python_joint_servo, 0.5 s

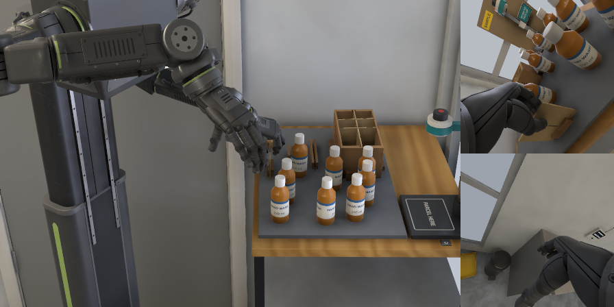R joints 118 58 -110 117 -107 68 -117, 524 -216 469, 0 0 -100, 100 0 0, 81, tips 13 -10 103, 18 89 104, 3 90 105, -11 90 102, -24 88 86. L joints -47 1 16 123 -25 -47 29, 206 391 92, -12 33 -94, -86 -50 -7, 11, tips 12 -28 104, 20 -52 105, 5 -51 105, -8 -34 56, -17 -33 50. Torso joints 913. Base. Camera 1107 -1042 1044, -51 70 -49, 82 57 -3
right.servo_j([2.058, 1.006, -1.912, 2.035, -1.874, 1.191, -2.037])
right.gripper.move(0.081)
right.move_thumb(0.013, -0.010, 0.103)
right.move_index(0.018, 0.089, 0.104)
right.move_middle(0.003, 0.090, 0.105)
right.move_ring(-0.011, 0.090, 0.102)
right.move_little(-0.024, 0.088, 0.086)
left.servo_j([-0.817, 0.013, 0.288, 2.154, -0.442, -0.825, 0.512])
left.gripper.move(0.011)
left.move_thumb(0.012, -0.028, 0.104)
left.move_index(0.020, -0.052, 0.105)
left.move_middle(0.005, -0.051, 0.105)
left.move_ring(-0.008, -0.034, 0.056)
left.move_little(-0.017, -0.033, 0.050)
torso.move(0.913)
base.move(0.000, 0.000, 0.000)

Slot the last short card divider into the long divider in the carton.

right.servo_j([2.057, 1.006, -1.913, 2.035, -1.876, 1.190, -2.036])
left.servo_j([-0.818, 0.023, 0.282, 2.144, -0.447, -0.822, 0.527])
left.gripper.move(0.000)
left.move_thumb(0.013, -0.035, 0.104)
left.move_index(0.020, -0.042, 0.105)
left.move_middle(0.005, -0.042, 0.105)
left.move_ring(-0.008, -0.034, 0.055)
left.move_little(-0.017, -0.033, 0.051)
